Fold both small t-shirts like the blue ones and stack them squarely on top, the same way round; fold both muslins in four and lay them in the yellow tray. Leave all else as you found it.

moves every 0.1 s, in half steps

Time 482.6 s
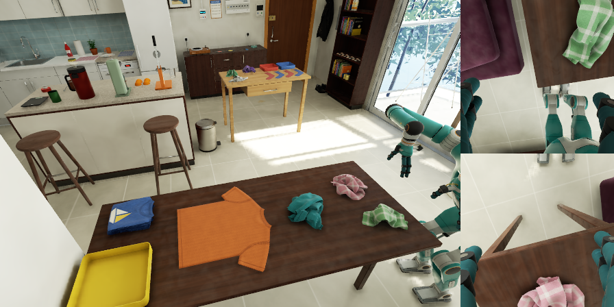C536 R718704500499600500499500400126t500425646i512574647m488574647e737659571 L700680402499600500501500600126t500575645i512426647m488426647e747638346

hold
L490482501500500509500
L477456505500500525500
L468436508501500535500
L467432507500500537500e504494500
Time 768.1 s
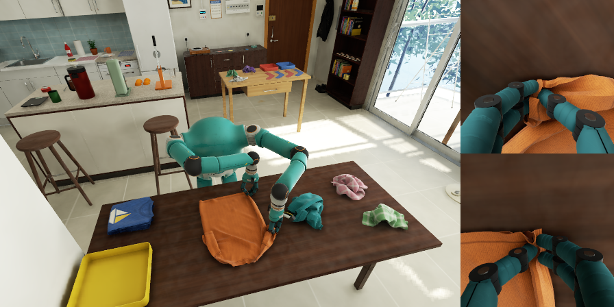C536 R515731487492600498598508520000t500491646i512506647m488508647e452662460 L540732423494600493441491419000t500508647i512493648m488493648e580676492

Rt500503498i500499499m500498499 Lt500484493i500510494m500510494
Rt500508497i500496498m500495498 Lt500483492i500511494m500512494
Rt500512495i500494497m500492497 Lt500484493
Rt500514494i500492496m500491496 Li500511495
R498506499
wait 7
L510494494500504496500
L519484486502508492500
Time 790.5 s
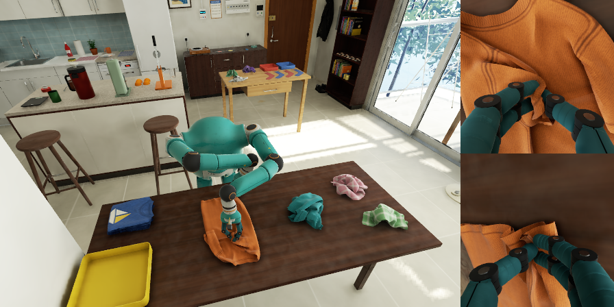C536 R494727482460591492589541518000t500492646i512503647m488502648e450656461 L492727412504598480401506509000t500508647i512494648m488492647e545673475

R515478501501500489500 L518466501499490502500
R517478502501500489500 L518468501499490502500
R514480503503500490500 L519466499501490503500
R514482503503500490500 L519466499501492503500
R520488504503500490500 L527470501499490502500
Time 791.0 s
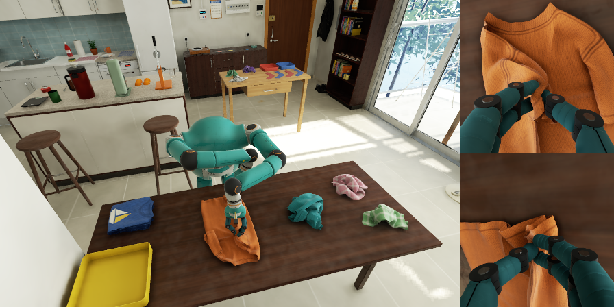C536 R499722482469595494593532519000t500492646i512503647m488502647e448654461 L498718412504598480400504501000t500507647i512494648m488492647e549668476

R529496505502500492500 L537476504499488502500
R535502508501500494500 L540478506499488502500
R535504508501500494500 L541478504501488503500
R533502507501500494500 L539476503501488503500
R531502506501500494500e518496512 L539478503501488503500
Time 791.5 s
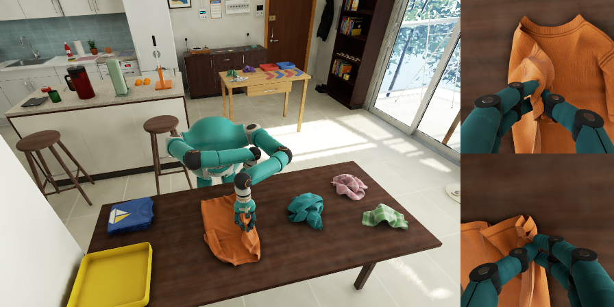C536 R507722484475597495595526520000t500492646i512503647m488502647e452655463 L508711413504598480401502490000t500507647i512494648m488492647e556665479

R533510507e524500515 L545484504501488503500
R536518509 L552492506502488501500
R539520508 L553498507504488502500
R537520507498498499500 L553498507504488502500
R536520509 L553498507503488504500
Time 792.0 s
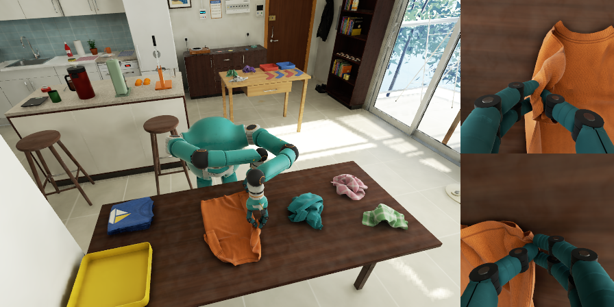C536 R517726486476597495595524520000t500492646i512503647m488502647e461658468 L521709414504598482402500478000t500507647i512494648m488492647e565665483

R535518508 L549498506503488504500
R521512503 L532498504502492501500
hold
R500500500
hold
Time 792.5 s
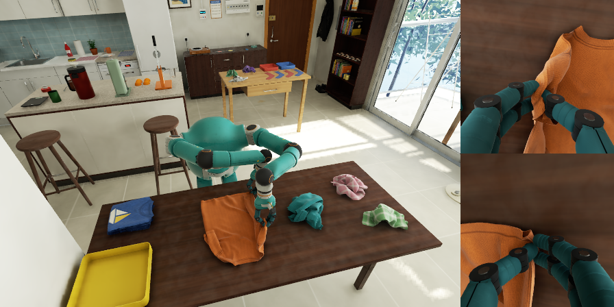C536 R522728487476597495595524520000t500492646i512503647m488502647e465660470 L528708415504599483404499473000t500507647i512494648m488492647e569665485

hold
hold
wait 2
R502502501 L520510502499496502500
R506502501501500498500 L538518505499492502500
R508504502 L546520507499490502500
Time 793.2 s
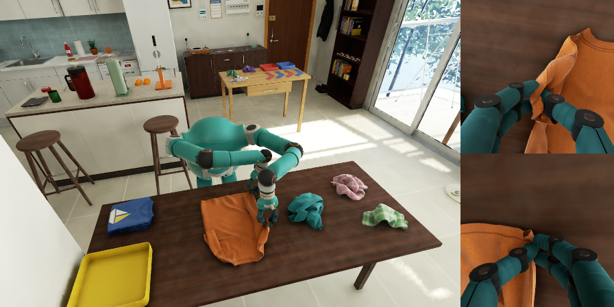C536 R522729487477597495595524520000t500492646i512503647m488502647e465660470 L532710416504598483405498470000t500507647i512494648m488492647e572666487

R508504502500500496500 L545520506499492502500
R506504501 L545520506499492502500
R507502499 L540520506502492501500
R506502501501500498500 L525512505502494501500
R502500501
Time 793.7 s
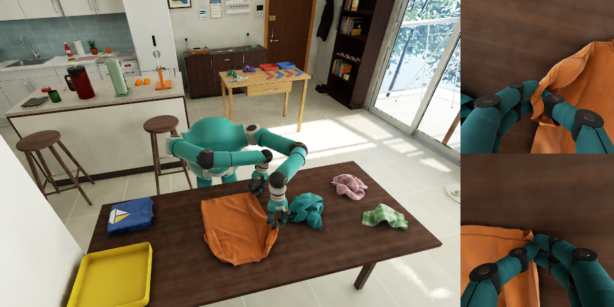C536 R524729488479598496596521520000t500492646i512503647m488502647e466661471 L543715417504599483407497463000t500507647i512494648m488492647e578669491

L500500500
hold
hold
hold
R494494499502500492500 L488494498497504496500
R488486498503500486500 L475488495498506492500
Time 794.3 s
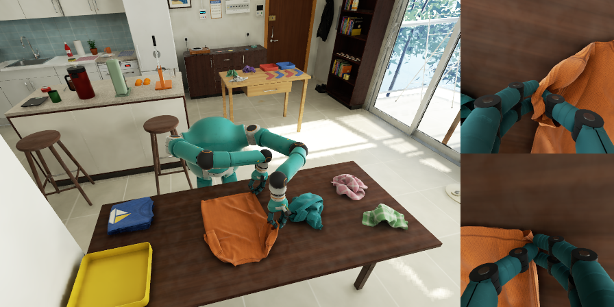C536 R524729488482598496596519520000t500492646i512503647m488502647e464661469 L542715417504598483407498464000t500507647i512494648m488492647e578668491

R482482495503500481500 L469486494498508492500e482482488
R484484496503500481500 L471486495498508492500
R486484497505500482500 L471486495496508491500
R483484498505500482500 L468488496496508491500
R477486496506500481500e445492472 L465492497499508490500
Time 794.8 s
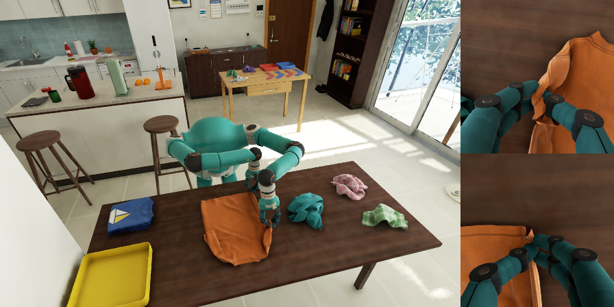C536 R520724487499600500598501521000t500492646i512503647m488502647e451658461 L534711416511597479404505471000t500507647i512494648m488492647e572665488

R473488494504500480500e440494472 L459496496500510488500
R472490494504500480500e438500472 L457498495499510486500
R471492495505500478500e432502474 L458500493498512487500
R471494495505500478500 L457504495498512487500
R472492494504500480500 L457500495498510487500m500511495
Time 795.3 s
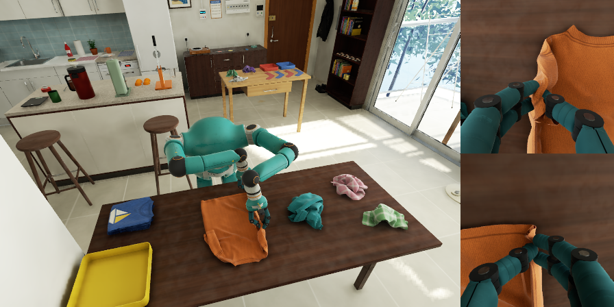C536 R513722486519598504596481520000t500492646i512503647m488502647e434658454 L523711414520595476403516481000t500507647i512494648m488492647e563663482

R472496494506500481500 L459506496499510486500
R472504494506500481500 L462516495501510485500
R472508494504500480500 L462518495502510483500
R472508494504500480500 L462518495502508483500
R471508495505500478500 L463518496501508485500
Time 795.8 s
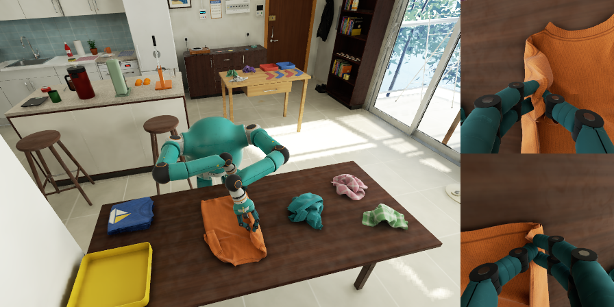C536 R506722484537593508591462519000t500492646i512503647m488502647e416663450 L512714413532592475405530489000t500507647i512494648m488492647e550664477

R473508494505500478500 L463520496501508485500
R478512495504500480500 L468524496502508483500
R480514496503500481500 L472528496504508484500
R481516497503500481500 L474532497505508487500
R481516497503500481500 L473532499503506486500
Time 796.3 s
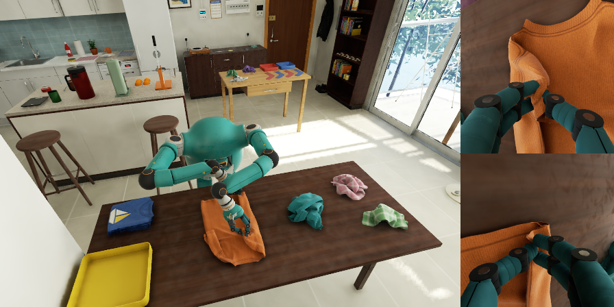C536 R500725483554584511582445517000t500492646i512503647m488502647e399672450 L504721412542587475410543497000t500507646i512494648m488492647e538667474

R481516497503500481500 L473532499504506484500
R481514497502500483500 L476528498505506487500
R489510499 L485518499502504492500
R497504501502500496500
hold
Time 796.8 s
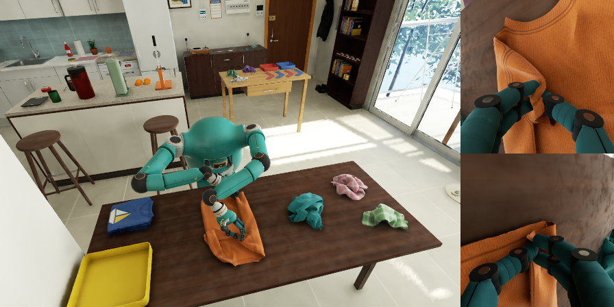C536 R497728482563577513575436516000t500492646i512503647m488502647e389678452 L500727412550583476414552502000t500507646i512494648m488492647e529670473

R501500498500500500500
hold
hold
R498500499 L500500500501504507500
Rt500509495i500494496m500495496 L499500502500508516500t500490495i500507496m500507496
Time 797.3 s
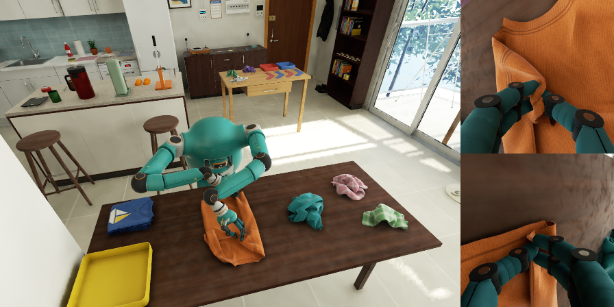C536 R497728482563577513575436516000t500492646i512503647m488502647e389678452 L499727412546585475413548504000t500507646i512494648m488492647e530670473

R497498501t500498498i500505499m500506499 L499500502500510521500t500503498i500496498m500497498
R497498501t500490499i500514499m500515499 L499502502500510521500t500513499i500487499m500489499
R496498498t500487500i500516500m500517500 L499502502501510519500t500516500i500485500m500487500
R496500498 L499502502501512519500t500514500i500487500
R494498499499500506500t500495500i500506500 L495502502500512521500t500506500i500493500
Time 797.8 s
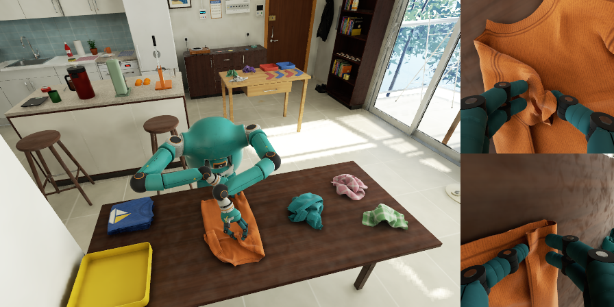C536 R496728482563577513575436516021t500480645i512518647m488518646e388677452 L499727412527592471406532513025t500522645i512480647m488480647e542670474

R489494499498500512500i500502500m500502500 L490504501502512522500i500498500m500498500
R488492498497500514500 L489504503502512522500
R486492497497500514500e512472500 L486504504500510521500
R483488498498500517500e512466500 L479504505499506513500
R480484496497500519500e515464501 L471502507499504506500
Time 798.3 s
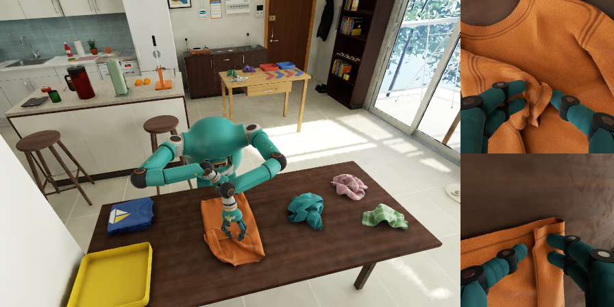C536 R492725481551585511584448517022t500480645i512519646m488519646e390670452 L494728413509595470404516521027t500523645i512479647m488479647e549672476

R475482495496500520500 L468502508
R475482495496500523500 L468500508497500501500
R476482494496500523500 L468500508496500503500
R478482495496500523500 L468500508496500503500
R478482495495500522500 L467500509496502503500
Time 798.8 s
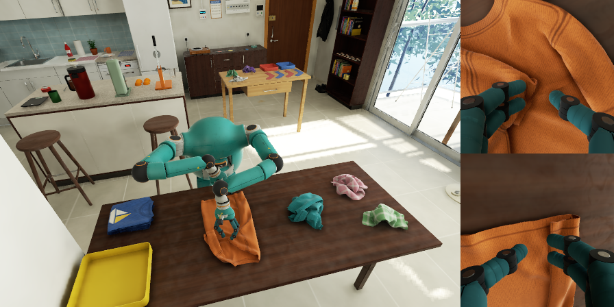C536 R485721479533594507592467519022t500480645i512519646m488519646e394662452 L485728415508594468404515522027t500523645i512479647m488478647e545673474

R473480494495500522500 L470498509
R462474490496500523500 L477478508497498505500
R450466486496500523500 L486458508498494508500
R444460485495500522500 L492448510499494511500
R442460484495500522500e481464517 L493450508499494511500
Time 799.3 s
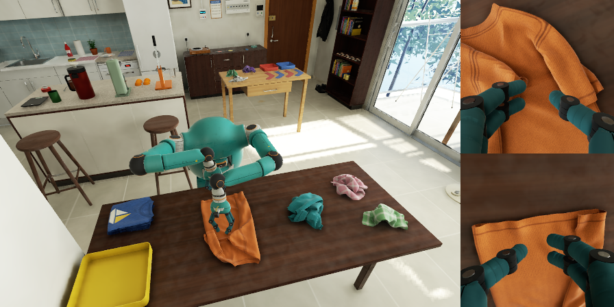C536 R472712476513599502597487520022t500480645i512519646m488519646e393654455 L480720418502594466402509519027t500523645i512479647m488478647e544670475

R445460484496500523500e486464517 L493450508499494511500
R448464483496500523500e485470515 L493452508500494509500
R466478491 L497470505499496506500
hold
R500500500501500503500
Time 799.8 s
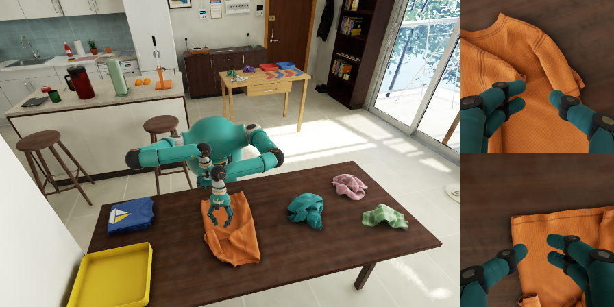C536 R463706473501600500598499521022t500480645i512519646m488519646e389648458 L479711419498594465401504515027t500523645i512479647m488478647e546666475

hold
hold
R489512496500500496500t500497500i500503500m500502500 L505510491507504504500t500502500i500498500m500499500
R476524494501500494500 L510522482511508509500
R473528492502500492500i500502500 L513528477513508509500t500501500
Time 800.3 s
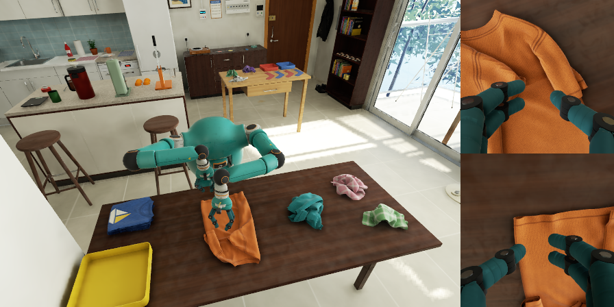C536 R460710473503600501598497520026t500478645i512521647m488521646e386650458 L480715417493595470402499519029t500524645i512478647m488478647e546668475

R473526492502500492500 L514528478515508510500m500499500
R473526492502500492500 L514526478515510510500
R474528493501500494500 L513526480513510509500
R481526494500500496500 L509526487508506507500
R486524497 L506526494
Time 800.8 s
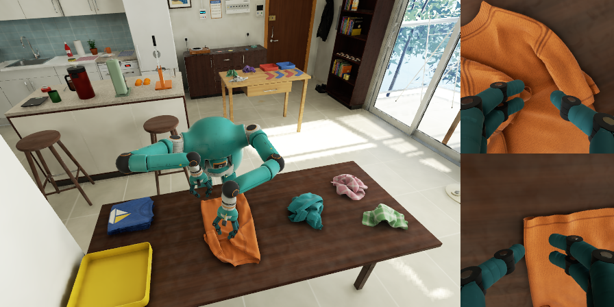C536 R454717471509600502597491520027t500477645i512521647m488521646e375655461 L483722412484597481404489525030t500524645i512477647m488477647e547674475

R490522497 L505526498
R492522498 L507524499
R496514500 L513516498
R498504499 L518506496
L523502496
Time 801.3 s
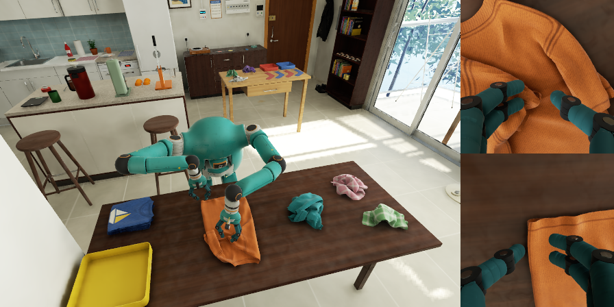C536 R452720470509600502597491520027t500477645i512521647m488521646e373657462 L487726412485597481404490525030t500524645i512477647m488477647e549676475

R500500500 L523500495
L522500494
L522502494
L523502496
L521500495
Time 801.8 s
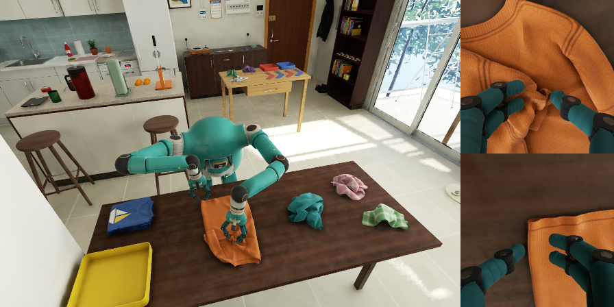C536 R452720470509600502598491520027t500477645i512521647m488521646e373657462 L493726410485597481404489525030t500524645i512477647m488477647e552677476

L513500498
hold
hold
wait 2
L495480502
L491462504
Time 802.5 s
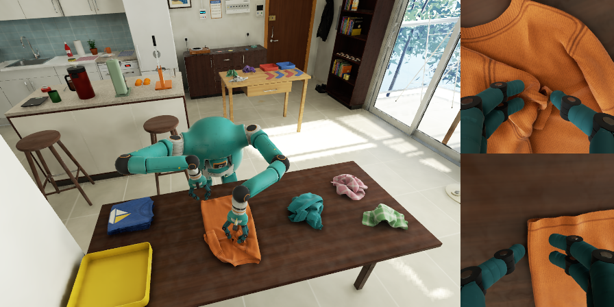C536 R452720470509600502598491520027t500477645i512521647m488521646e373657462 L494725410485597481404489525030t500524645i512477647m488477647e553676477

L489454503
L485460506
L465474513502504496500
L445494522504508493500
L434504525505512491500
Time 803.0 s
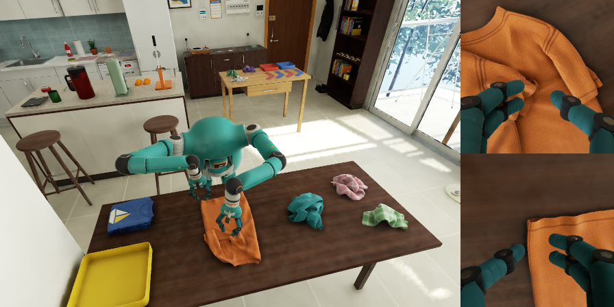C536 R452720470508600502598491520027t500477645i512521647m488521646e373657462 L486717413486598483404491527030t500524645i512477647m488477647e547671475

L434506525507512492500
L434504525506512494500
L436504524504510493500
L434504525504510493500
L437504523504510493500
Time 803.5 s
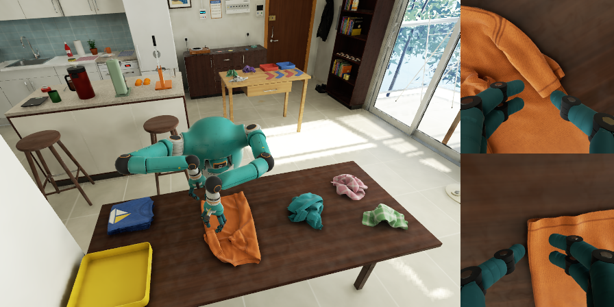C536 R452720470508600502598491520027t500477645i512521647m488521646e373657462 L468718420492599488407496537030t500524645i512477647m488477647e532670473

L462504515
L488500505501502498500
hold
L500500500
L503500499498500499500
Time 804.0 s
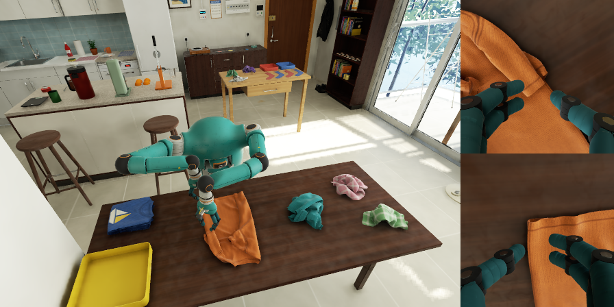C536 R452720470509600502598491520027t500477645i512521647m488521646e373657462 L463718422494599490408498540030t500524645i512477647m488477647e527670473

L526500489495496493500
L551502478491492488500
L562502475490490485500
L564502476491490484500
L562502475489490483500
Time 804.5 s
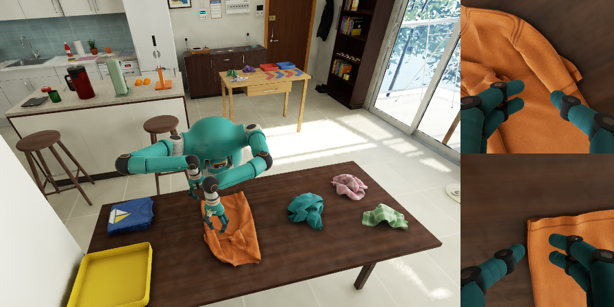C536 R452720470509600502598491520027t500477645i512521647m488521646e373657462 L476719417505598483406511533030t500524645i512477647m488477647e532668473

L559502475489490483500
L538500485
hold
hold
hold
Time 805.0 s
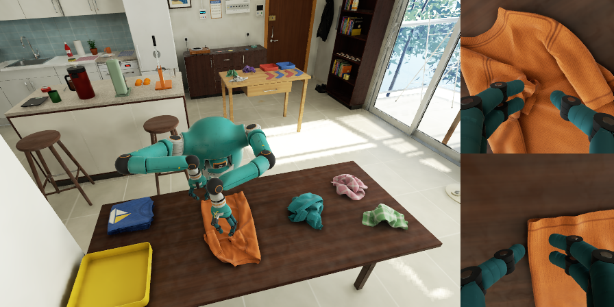C536 R452720470509600502598491520027t500477645i512521647m488521646e373657462 L484719414513597478406519528030t500524645i512477647m488477647e535667473

hold
L503502495496484498500
L507504492494470494500
L508504490492466493500
L509502489492464493500
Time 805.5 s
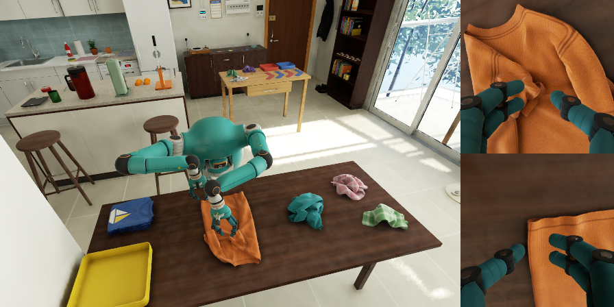C536 R452720470509600502598491520027t500477645i512521647m488521646e373657462 L486720412521595478403523508030t500524645i512477647m488477647e532667473

L509502489491464495500
L509504489491464495500
L509504489494464494500
L509504489494466494500
L509502489492466493500
